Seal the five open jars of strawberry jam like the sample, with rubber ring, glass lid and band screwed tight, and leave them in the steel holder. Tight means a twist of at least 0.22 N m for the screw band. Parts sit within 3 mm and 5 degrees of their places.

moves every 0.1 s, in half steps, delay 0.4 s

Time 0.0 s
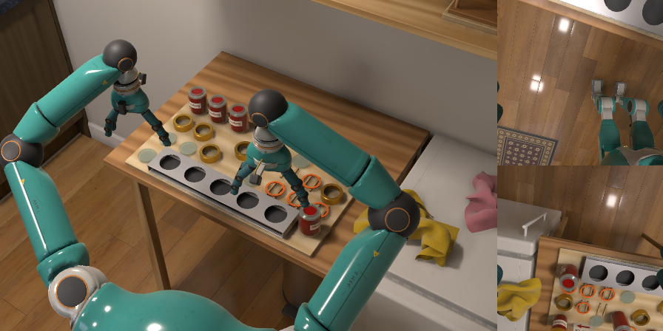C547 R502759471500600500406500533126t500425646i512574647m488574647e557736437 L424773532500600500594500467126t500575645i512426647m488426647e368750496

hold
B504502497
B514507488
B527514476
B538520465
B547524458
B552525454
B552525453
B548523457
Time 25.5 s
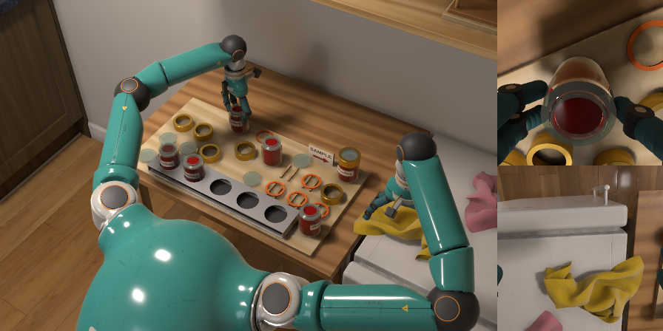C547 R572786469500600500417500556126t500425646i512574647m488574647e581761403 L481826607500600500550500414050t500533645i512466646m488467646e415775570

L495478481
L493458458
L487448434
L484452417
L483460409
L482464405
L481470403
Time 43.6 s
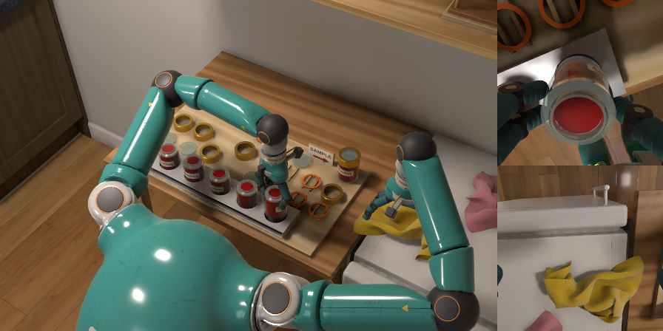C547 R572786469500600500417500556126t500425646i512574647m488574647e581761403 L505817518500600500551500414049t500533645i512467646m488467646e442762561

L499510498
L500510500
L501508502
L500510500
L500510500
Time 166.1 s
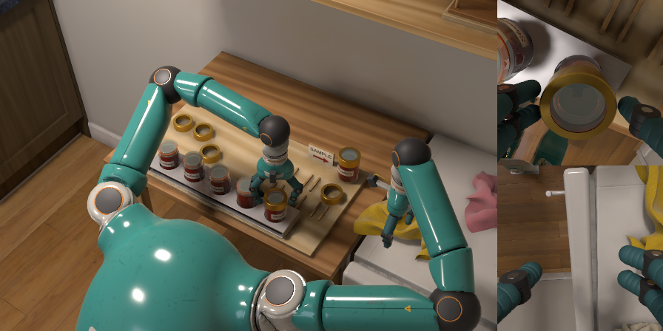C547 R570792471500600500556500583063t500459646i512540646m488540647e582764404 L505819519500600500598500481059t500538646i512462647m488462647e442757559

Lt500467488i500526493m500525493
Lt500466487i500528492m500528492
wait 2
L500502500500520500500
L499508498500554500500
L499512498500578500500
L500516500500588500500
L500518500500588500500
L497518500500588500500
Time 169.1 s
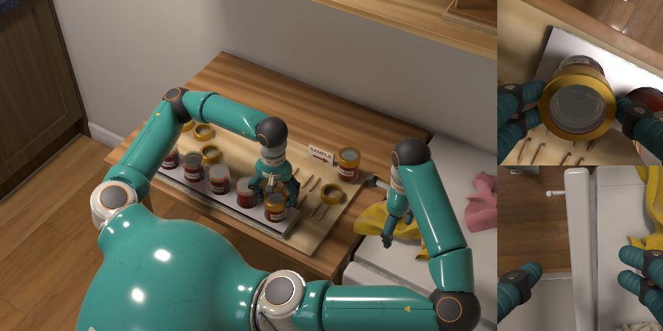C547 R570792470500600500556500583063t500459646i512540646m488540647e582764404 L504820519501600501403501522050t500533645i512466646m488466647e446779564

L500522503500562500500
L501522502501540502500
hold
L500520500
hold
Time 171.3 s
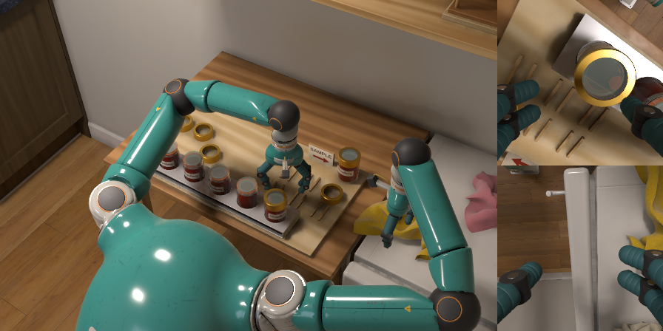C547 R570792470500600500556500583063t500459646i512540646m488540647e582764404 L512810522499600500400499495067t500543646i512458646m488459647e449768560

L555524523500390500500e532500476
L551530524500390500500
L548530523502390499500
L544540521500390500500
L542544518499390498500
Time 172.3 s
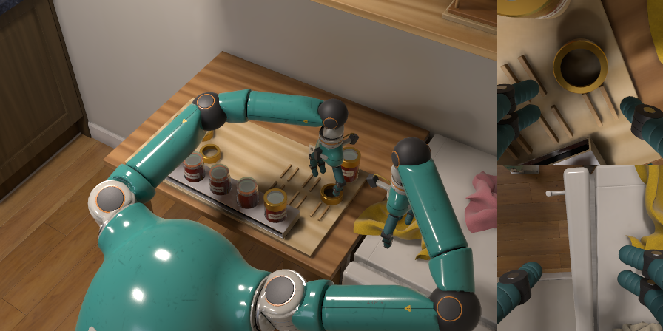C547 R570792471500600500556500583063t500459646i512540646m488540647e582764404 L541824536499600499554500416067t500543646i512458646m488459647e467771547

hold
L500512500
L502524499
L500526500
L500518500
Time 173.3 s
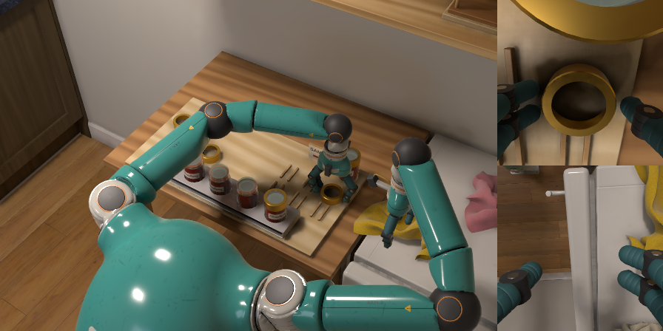C547 R570792471500600500556500583063t500459646i512540646m488540647e582764404 L543836537499600500584501445067t500543646i512458646m488459647e469776547

Lt500488500i500512500m500512500
Lt500496499i500503500m500503500
Lt500484496i500511498m500510498
Lt500472491i500521495m500520495
Lt500467488i500526493m500525493
hold
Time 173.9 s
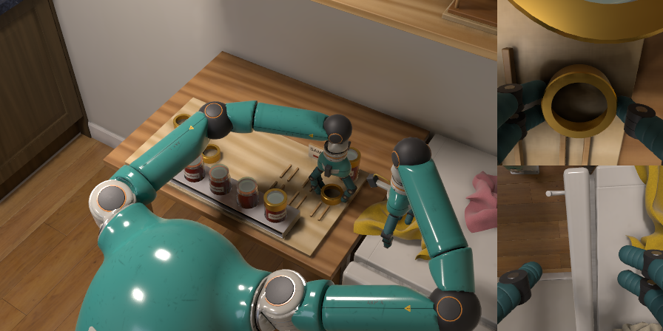C547 R570792471500600500556500583063t500459646i512540646m488540647e582764404 L543836537499600500584500445053t500536646i512465647m488466647e469777547

Lt500466488i500528492m500528492
Li500529492
hold
hold
L500488500
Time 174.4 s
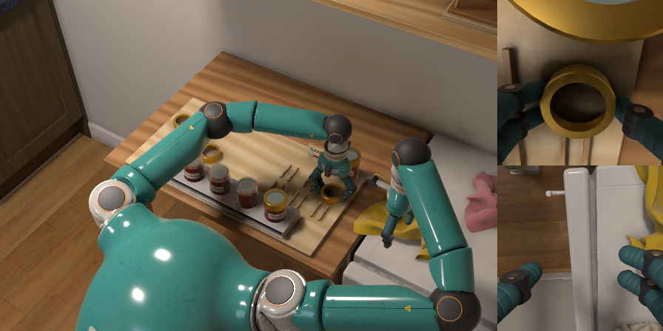C547 R570792471500600500556500583063t500459646i512540646m488540647e582764404 L543836537499600500584500445050t500533645i512466647m488466647e469777547

L497474500500492500500
L482452499499456498500
L465436497499416498500e463448518
L446432496500394500500e450440523
L434440493498390501500e441440525
L427448493498390501500
L421454493498388501500
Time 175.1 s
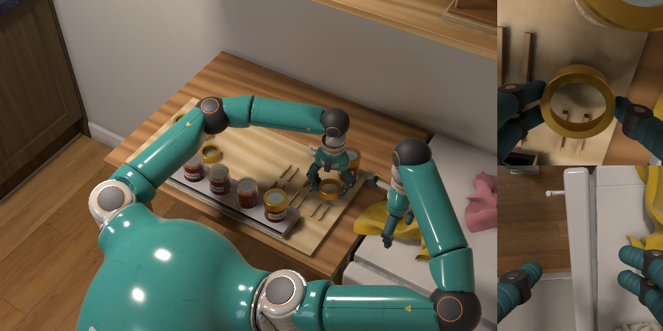C547 R571792471500600500556500583063t500459646i512540646m488540647e582764404 L541829537500600500594500465050t500533645i512466647m488466647e467773548

L420456491498388501500
L418460492498390501500
L417462493498390501500e422446504
L415466492497388502500e420446498
L414472490497388502500e419454497
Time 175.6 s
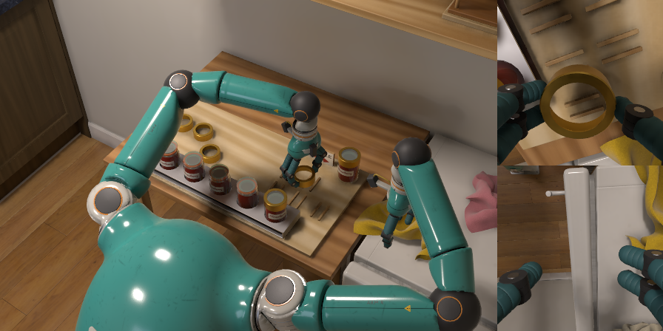C547 R570792471500600500556500583063t500459646i512540646m488540647e582764404 L522814535501600501578499563050t500533645i512466647m488466647e451757554

L415482492498390501500e420468498
L418500492498392501500e425490507
L430518494498402501500
L458530497498436501500
L486536498498470501500
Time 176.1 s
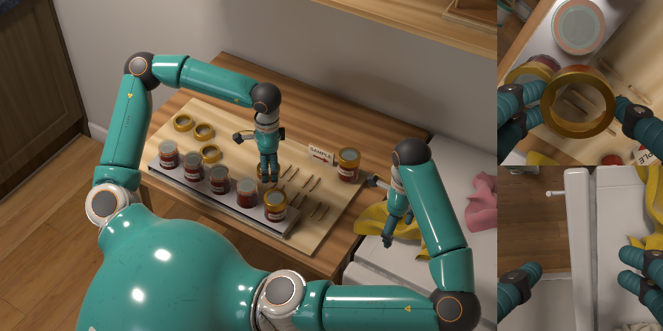C547 R570792471500600500556500583063t500459646i512540646m488540647e582764404 L499805532500600501485499599050t500533645i512466647m488466647e429743555

L499524498
L500508500
hold
L500500500
hold
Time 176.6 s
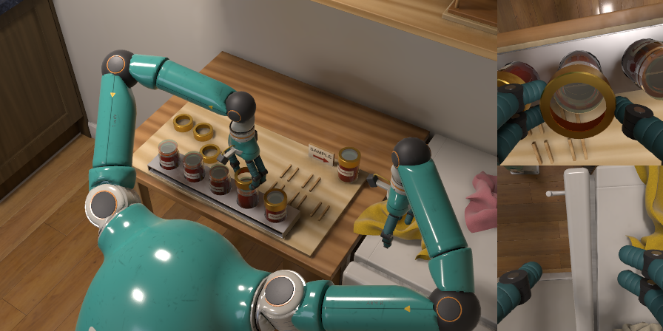C547 R570792471500600500556500583063t500459646i512540646m488540647e582764404 L486811531500600500431500572050t500533645i512466647m488466647e416742556

L501504502
L502506503
L501508502
L500510500500498500500
L500512500
L500512500
L500512500
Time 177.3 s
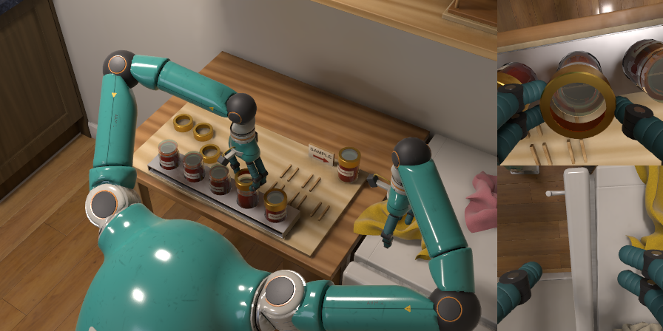C547 R570792471500600500556500583063t500459646i512540646m488540647e582764404 L486812531500600500431500573050t500533645i512466647m488466647e417743557

L500512500
L500512500
L500510500
L500510500
L500508500
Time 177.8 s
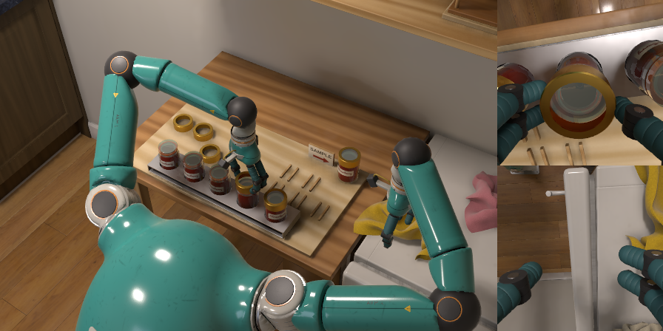C547 R570792471500600500556500583063t500459646i512540646m488540647e582764404 L487815531500600500431500572050t500533645i512466647m488466647e417744557

L500500500
hold
hold
hold
hold
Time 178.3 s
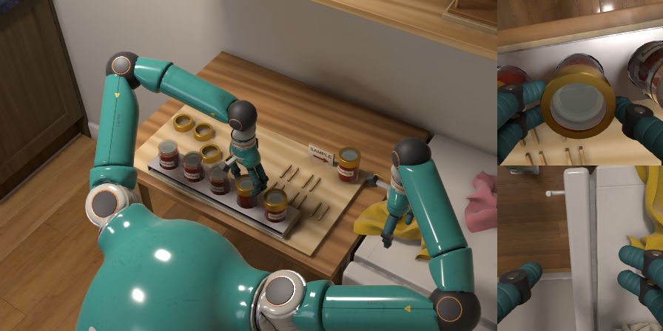C547 R570792471500600500556500583063t500459646i512540646m488540647e582764404 L487818531500600500431500572050t500533645i512466647m488466647e418745558

hold
L500500500500508500500
L500502500500550500500
L501502502503594500500
L501502502503616500500
L500502500503620500500e504522512
L500502500502618499500
L500502500502618499500
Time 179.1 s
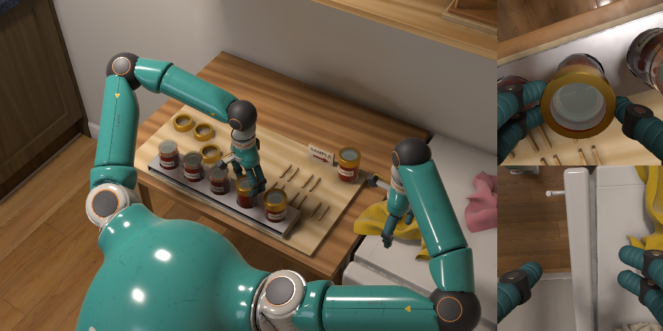C547 R570792471500600500556500583063t500459646i512540646m488540647e582764404 L487818531500600500451500587050t500533645i512466647m488466647e418746559

L500504500503620500500e506522511
L502504499503620500500
L502504499503618500500
L500504500502620499500e503524510
L500502500502620499500
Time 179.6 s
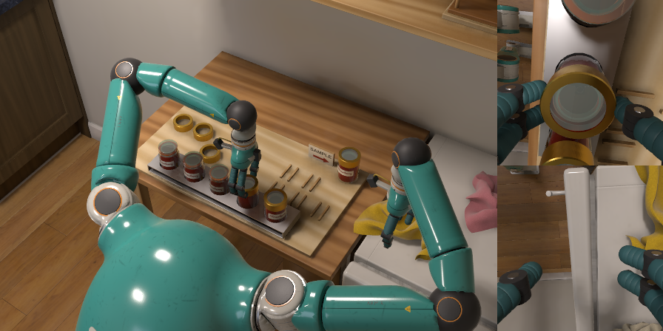C547 R570792471500600500556500583063t500459646i512540646m488540647e582764404 L487818531500600500557500582050t500533645i512466647m488466647e418753563

L499504498502618499500e503520508
L499504498502620499500
L500504500502620499500
L500504500500618500500e502522509
L498504501500618500500
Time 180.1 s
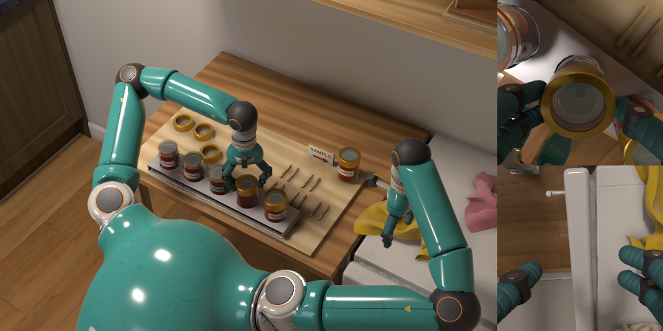C547 R570792471500600500556500583063t500459646i512540646m488540647e582764404 L487818531500600500599500485050t500533645i512466647m488466647e420759565

L498504501499618498500
L498504501499620498500e500524507
L500504500500620500500
L500504500502620499500
L500504500500620500500e502520506
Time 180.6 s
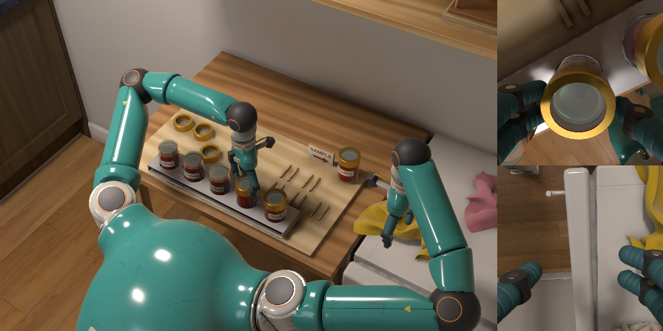C547 R570792470500600500556500583063t500459646i512540646m488540647e582764404 L486818531500600500530500405050t500533645i512466647m488466647e421765567

L498504501500618500500t500467489i500529491m500528491
L501504502500618500500
L501504502500612500500
L500502500500570500500
L500502500
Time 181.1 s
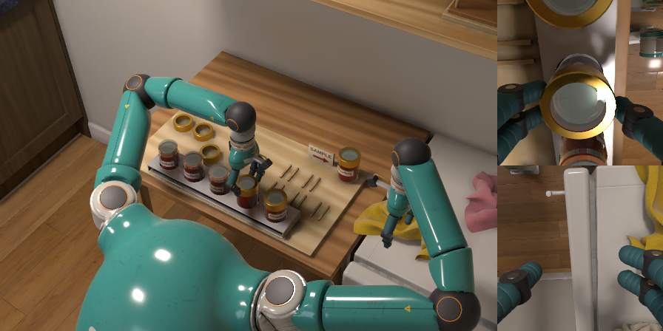C547 R570792471500600500556500583063t500459646i512540646m488540647e582764404 L486818531500600500428500431050t500533645i512466647m488466647e422771569

hold
hold
L500500500500502500500t500482496i500515497m500514497
Lt500501500i500501500m500501500
L500500500500498500500t500501500i500499500m500499500
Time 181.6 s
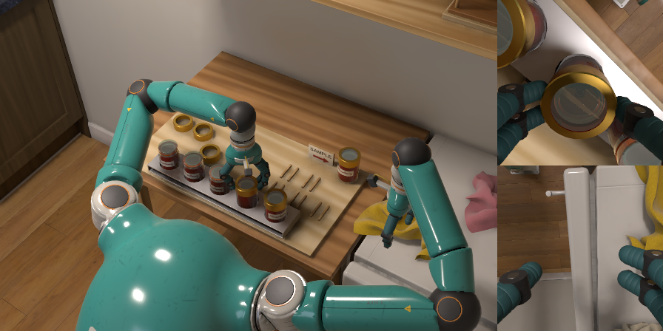C547 R570792471500600500556500583063t500459646i512540646m488540647e582764404 L486819531500600500401500489050t500534645i512466646m488467646e423776570

L500500500500486500500t500502500i500498500m500498500e498488497
L500500500498450501500t500503500i500497500m500497500
L500500500498414501500t500506500i500494500m500494500
L500500497500400500500i500494500
L500500497500398500500i500497500e492476496
L500498500500396500500t500501500
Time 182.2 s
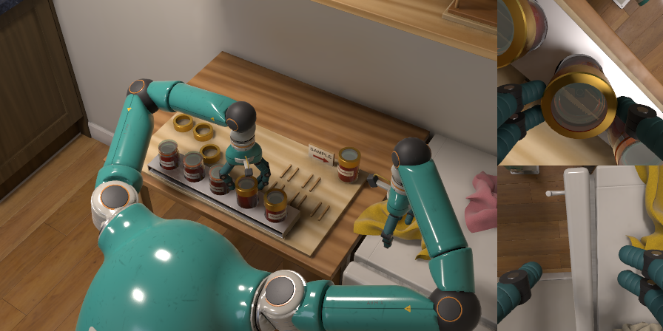C547 R570792471500600500556500583063t500459646i512540646m488540647e582764404 L486818531500600500401500486055t500537645i512464646m488465646e423775570

L500498500499394498500
L502500499497396500500
L502500499498396501500e495476494
L502500499498396501500
L502500499500396500500
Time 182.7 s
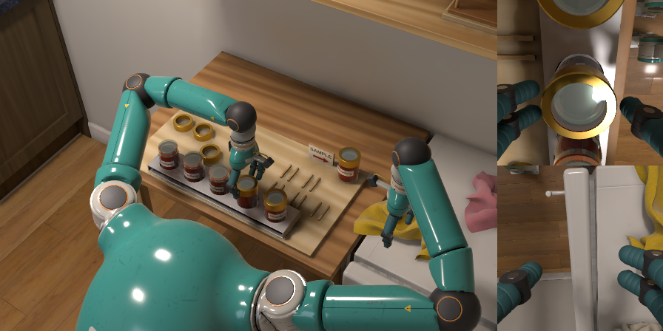C547 R570792471500600500556500583063t500459646i512540646m488540647e582764404 L486818531500600500450500414066t500542645i512459647m488459646e422770569

L500500500500396500500
L500500500500396500500e492476493
L500500500500396500500
L500500500498394501500
L501500502497396500500
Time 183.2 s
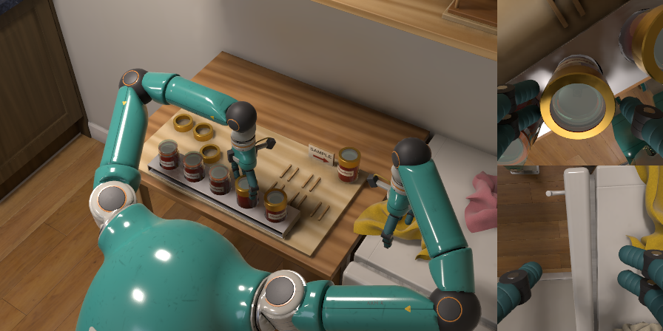C547 R570792470500600500556500583063t500459646i512540646m488540647e582764404 L487818531500600500544500410066t500542645i512459647m488459646e421765567

L501500502500404500500e497480492
L502500499500440500500
L502500499500478500500
L500500500
L500500500500500500500
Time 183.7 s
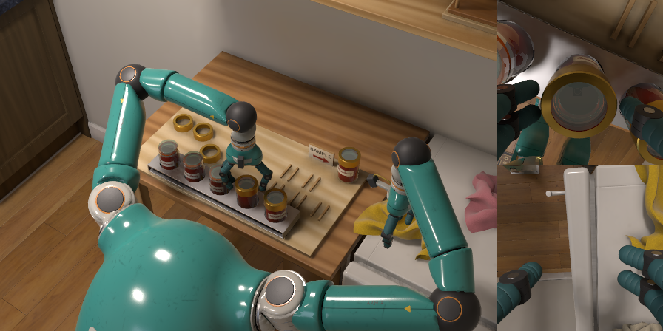C547 R570792471500600500556500583063t500459646i512540646m488540647e582764404 L487818531500600500599500487066t500542645i512459647m488459646e420760566

hold
L500500500t500496500i500504500m500504500
Lt500488500i500512500m500512500
Lt500488500i500512500m500512500
Lt500497500i500503500m500503500
Lt500488497i500509498m500508498
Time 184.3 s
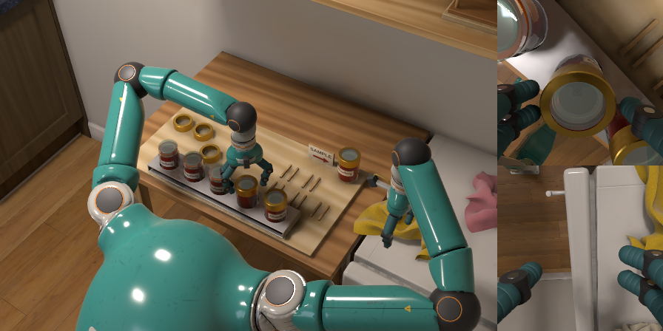C547 R570792471500600500556500583063t500459646i512540646m488540647e582764404 L487818531500600500599500514066t500542645i512459647m488459646e419758565

Lt500475492i500519495m500518495
Lt500468488i500525493m500524493
Lt500469489
Lt500467488i500528493m500527493
Li500528492
hold
L500500500500506500500
L500504500500538500500
L499510498502572499500
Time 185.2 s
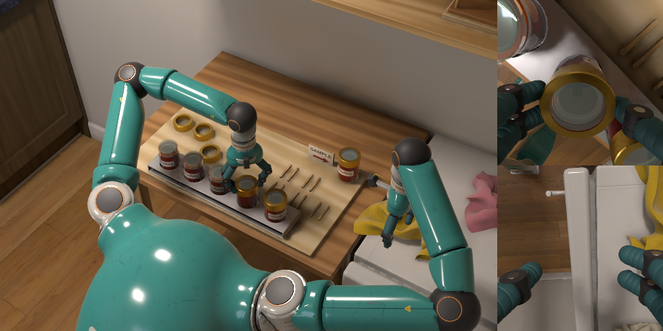C547 R570792471500600500556500583063t500459646i512540646m488540647e582764404 L487819531500600500599500514050t500533645i512465646m488466646e419758565

L499514498502588499500
L497516500500592500500
L497518500500592500500
L497518500500592500500
L497518500500592500500
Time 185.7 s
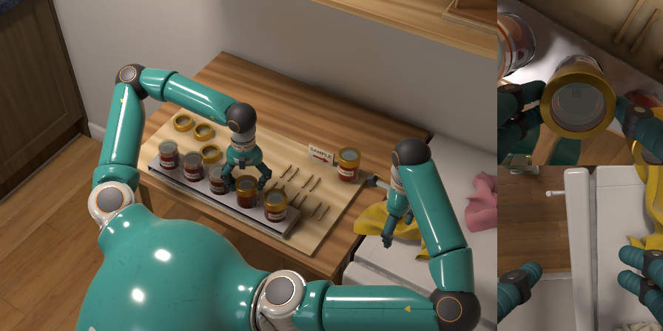C547 R570792470500600500556500583063t500459646i512540646m488540647e582764404 L487819531501600500598499478050t500533645i512466646m488466646e420760566

L498518501501592502500
L497518502501592502500
L497518502498592501500
L497518502498590501500
L497518502501590502500
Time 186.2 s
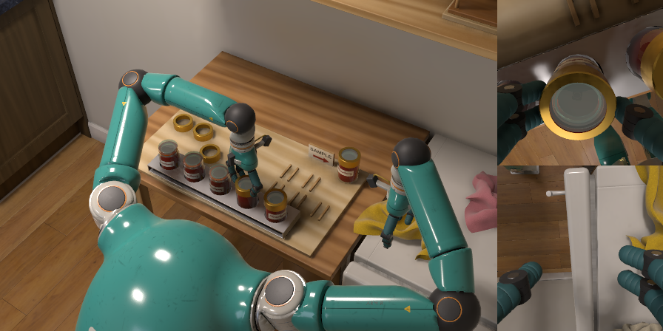C547 R570792470500600500556500583063t500459646i512540646m488540647e582764404 L486819531501600500547500412050t500533645i512465646m488466646e421766568

L498518501501592502500
L497518502501592502500
L498518504501592502500
L498518504501592502500
L500518503501592502500
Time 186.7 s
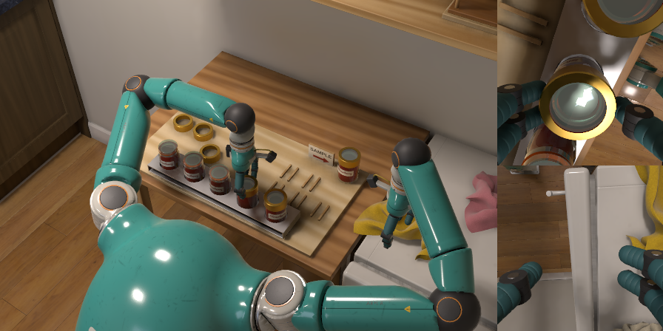C547 R570792470500600500556500583063t500459646i512540646m488540647e582764404 L486819531501600500465500406050t500533645i512465646m488466646e422772569

L500518503501592502500
L500518503500592500500
L500518503500580500500
L500518503500548500500
hold
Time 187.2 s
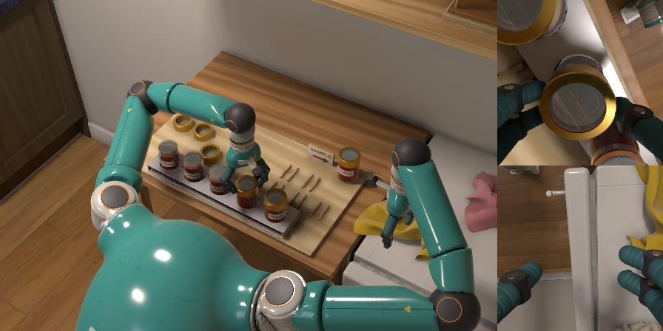C547 R570792470500600500556500583063t500459646i512540646m488540647e582764404 L486819531500600500406500465050t500533644i512465646m488466646e423777570

hold
L500512503t500470490i500525494m500524494
L500506503t500486497i500512498m500511498
L501506502t500501500i500500501m500500501
Lt500502500i500499500m500498500
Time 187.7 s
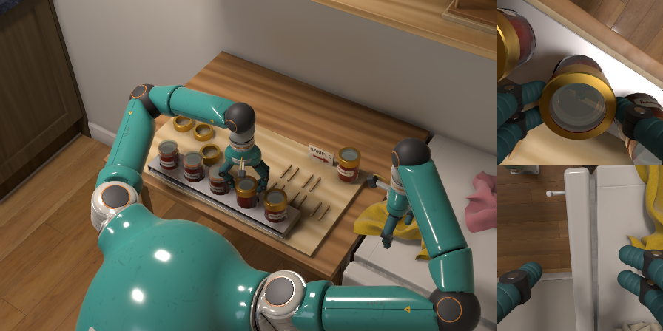C547 R570792470500600500556500583063t500459646i512540646m488540647e582764404 L486819531500600500400500510050t500533644i512465646m488466646e424781570

Lt500502500i500497500m500497500
L498500501t500503500i500496500m500496500
L498476501500498500500t500506501i500494500m500494500e495470496
L498452504500486500500t500506501e490444490
L488446524500448500500i500498500m500497500e471444492
L477454545500408500500e451456495
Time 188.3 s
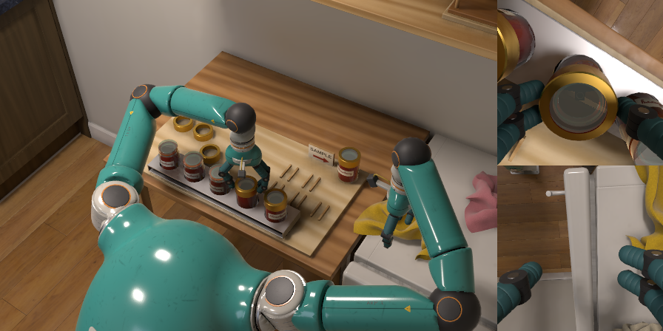C547 R570792471500600500556500583063t500459646i512540646m488540647e582764404 L486820531500600500401500510056t500536644i512463647m488464646e424781570

L466474561498390501500e438474498
L463492566498388501500e432490500
L462502569500386500500e435494497
L464510571500386500500e440492494
L462518569500388500500
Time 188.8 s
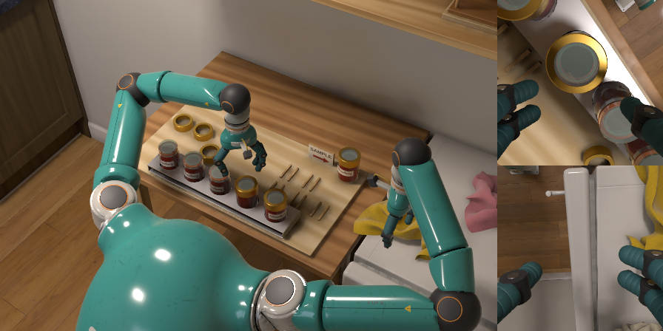C547 R570792471500600500556500583063t500459646i512540646m488540647e582764404 L482809538500600500407500463067t500542645i512458647m488459646e418770569

L462522569500388500500
L463526566500388500500
L464530565500388500500
L466536564500388500500e461506492
L468544560500386500500e468502492
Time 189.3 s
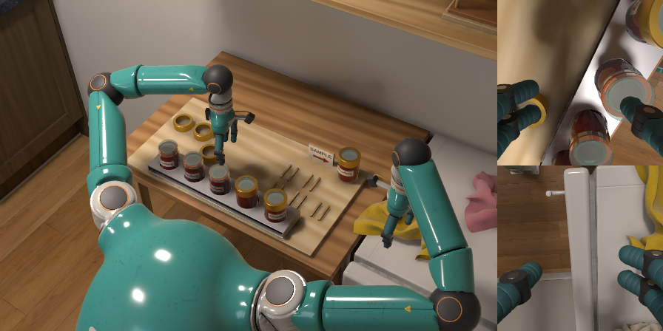C547 R570792471500600500556500583063t500459646i512540646m488540647e582764404 L472811557500600499488499401067t500543645i512458647m488459646e400768568

L472550552500388500500
L476556541500394500500
L485554527500418500500
L494544512500448500500
L500524503500474500500
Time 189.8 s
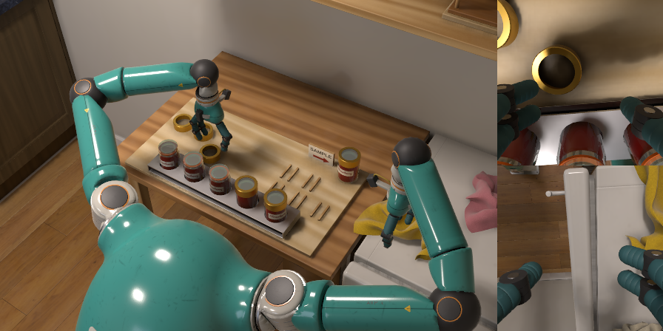C547 R570792471500600500556500583063t500459646i512540646m488540647e582764404 L463821574501600500581499441067t500543645i512458647m488459646e389770566

hold
hold
L500514497
L499526496
L498526497
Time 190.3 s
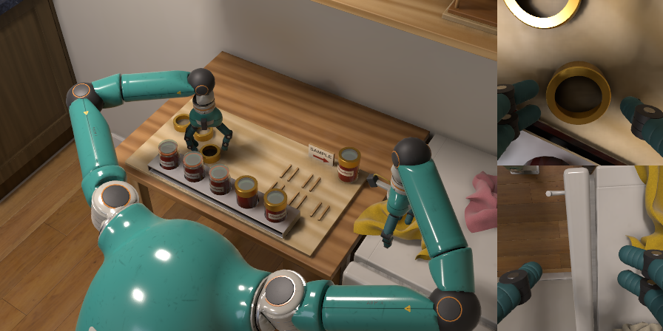C547 R570792471500600500556500583063t500459646i512540646m488540647e582764404 L460831579501600500600499493067t500543645i512458647m488459646e386774566

L500518500
L500510500
hold
hold
Lt500496500i500504500m500504500
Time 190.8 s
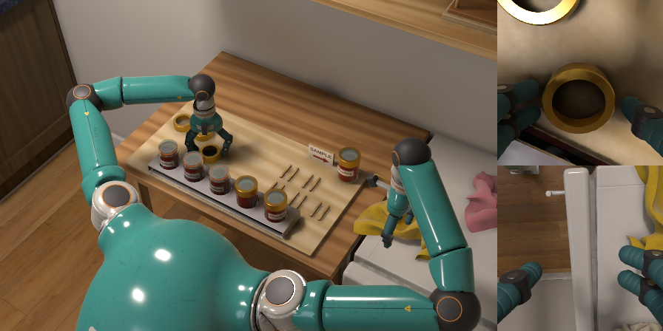C547 R570792471500600500556500583063t500459646i512540646m488540647e582764404 L460836578501600500600499492067t500543645i512458647m488459646e386775566

Lt500488500i500512500m500512500
Lt500488500i500512500m500512500
Lt500497500i500502500m500502500
Lt500485497i500510498m500510498
Lt500473491i500520495m500520495
Lt500466488i500526493m500526493
Lt500468488
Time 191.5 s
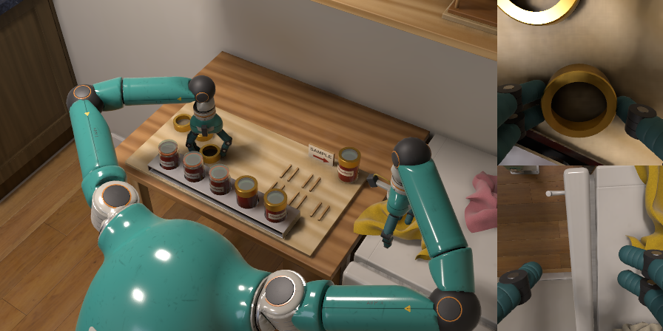C547 R570792471500600500556500583063t500459646i512540646m488540647e582764404 L460837578501600500600499492054t500536646i512465647m488465647e386776566

Lt500467488i500528492m500528492
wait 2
L500490500
L500474500500492500500
L501450494500456500500
L503432488500420500500
L506422478500402500500
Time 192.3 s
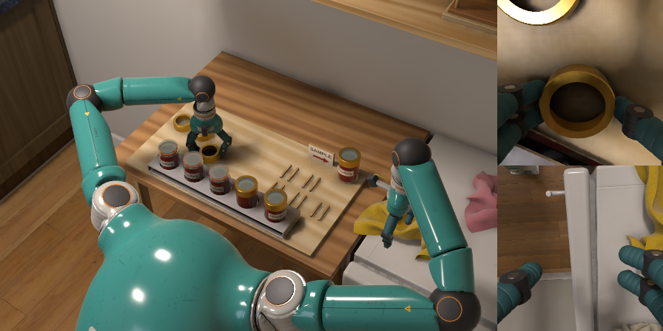C547 R570792471500600500556500583063t500459646i512540646m488540647e582764404 L460837578501600500600499492051t500533645i512465646m488466646e386776566

L508426468500396500500
L512432453500394500500e514468495
L513440445497394500500e515464493
L514450436497394500500e515466493
L515458431497394500500e518468494
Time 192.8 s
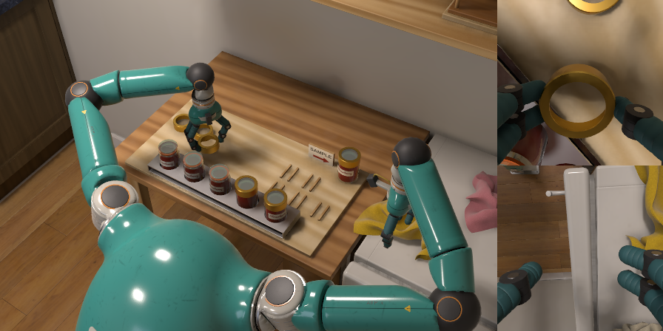C547 R570792471500600500556500583063t500459646i512540646m488540647e582764404 L461822576501600500591499541051t500533645i512465646m488466646e386771565

L517470427498396501500e522470496
L517482427498398501500e524470495
L516502429497400500500
L514520436497406500500
L508532461499436498500
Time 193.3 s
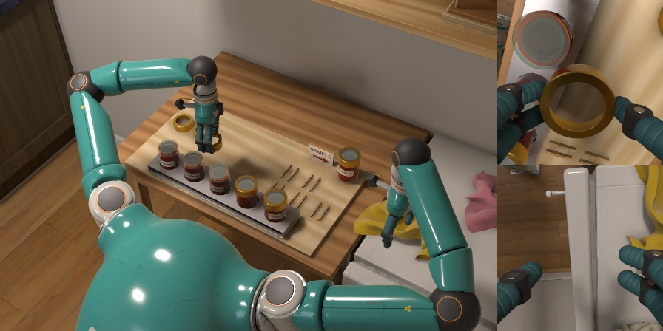C547 R570792471500600500556500583063t500459646i512540646m488540647e582764404 L464807560500600501516499599051t500533645i512465646m488466646e390762563

L503536485499470498500
L499524498497490500500
hold
L500502500500500500500
hold
